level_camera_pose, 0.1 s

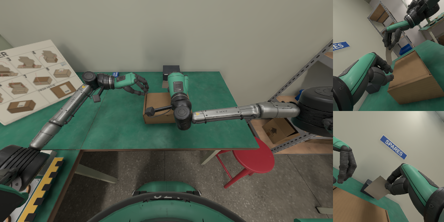R 22 312 406, -5 60 80, -3 -80 60, 0, tips 14 44 123, 17 54 125, 5 53 124, -12 46 120, -28 51 110. L -108 372 408, 62 78 14, -76 63 -16, 6, tips 15 -35 125, 21 -54 126, 4 -58 125, -12 -59 122, -28 -61 109. Base. Head 0 46. Camera 1308, 0 79 62, 100 0 0
R505578352495560580497420560000t500500500i500500500m500500500r500500500l500500500 L473593352562578514424563484006t500500500i500500500m500500500r500500500l500500500 B500500500 E500500

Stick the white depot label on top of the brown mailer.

R506582345494558581496418558000t503519492i503482492m500493496 L480595354560579514423562482000t500494500i500503500m500505500r500505500l500506500
